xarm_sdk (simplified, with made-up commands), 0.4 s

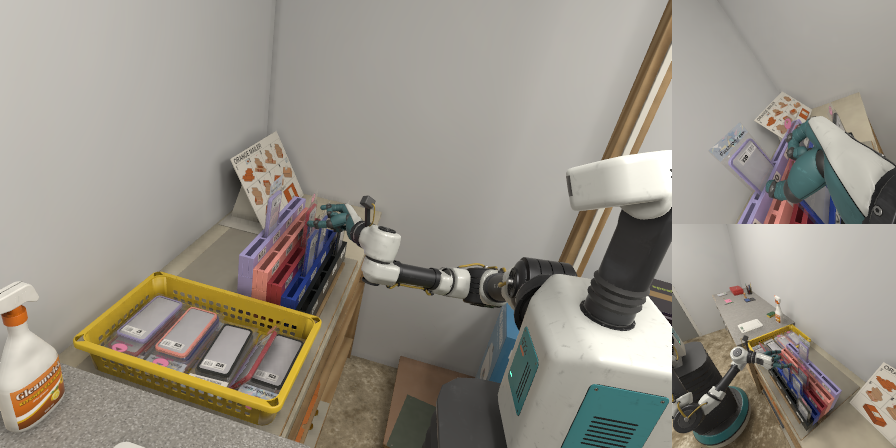R 497 -499 1126, 95 -12 -27, -8 -99 13, 54, tips 16 10 125, 21 42 63, 3 115 124, -10 38 59, -21 38 54. Base. Camera 339 554 1650, 9 -89 -45, -98 -16 13
arm.set_servo_cartesian([496.8, -499.4, 1125.9, 154.9, -72.4, 19.3])
arm.set_gripper_position(477)
arm.move_thumb(15.7, 9.9, 124.5)
arm.move_index(20.7, 42.4, 63.1)
arm.move_middle(2.6, 115.1, 124.3)
arm.move_ring(-10.3, 37.5, 58.7)
arm.move_little(-21.4, 37.6, 54.3)
base.move(0.0, 0.0, 0.0)

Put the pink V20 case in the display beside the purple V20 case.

arm.set_servo_cartesian([491.1, -477.5, 1153.8, 151.7, -66.8, 26.5])
arm.set_gripper_position(475)
arm.move_thumb(14.7, 10.9, 124.5)
arm.move_index(20.7, 43.0, 63.0)
arm.move_middle(3.6, 116.1, 123.3)
arm.move_ring(-10.2, 37.8, 59.1)
arm.move_little(-20.6, 37.4, 54.4)
base.move(0.0, 0.2, 0.0)
